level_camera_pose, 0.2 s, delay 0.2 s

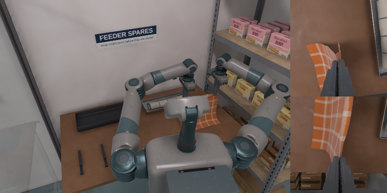R 429 817 1198, -3 99 13, -27 -14 95, 2. L 219 818 1139, -3 99 13, -27 -13 95, 2. Base. Camera 1024, -3 57 82, 100 4 0
R607704550497599513473486595002 L555704535497599513473487595002 B500500500

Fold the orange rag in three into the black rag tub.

R591691547496598518478481596003 L538691535496598519478481596003
